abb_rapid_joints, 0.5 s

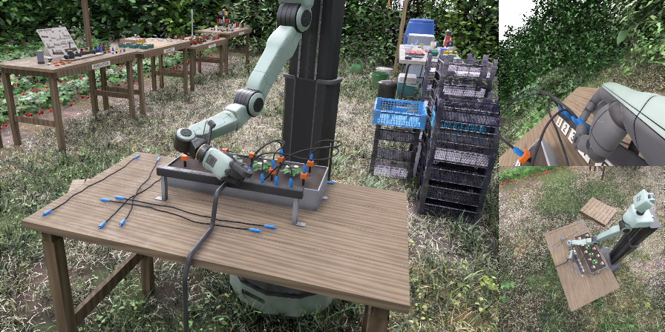R joints 5 35 48 67 -100 -28, 591 184 922, -68 59 -44, 66 76 -1, 0, tips 23 42 129, 25 66 131, 8 54 76, -13 52 67. Torso joints 685. Base. Camera 1693 988 1507, -75 -55 -38, -60 80 3
MoveAbsJ [4.7,34.5,48.4,67.2,-100.3,-27.8], vmax, fine, tool0;
g_MoveTo 0.0;
Set_thumb [22.6,42.2,128.7];
Set_index [24.9,65.7,130.6];
Set_middle [8.4,53.9,76.1];
Set_ring [-13.4,52.1,67.4];
Set_torso [684.6];
Set_base [0.0,0.0,0.0];

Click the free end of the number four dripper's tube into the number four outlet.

MoveAbsJ [4.7,34.7,47.3,67.2,-99.9,-28.5], vmax, fine, tool0;
g_MoveTo 0.3;
Set_thumb [26.6,65.3,116.0];
Set_index [29.9,43.0,114.2];
Set_middle [8.3,53.9,76.0];
Set_ring [-13.4,52.1,67.3];
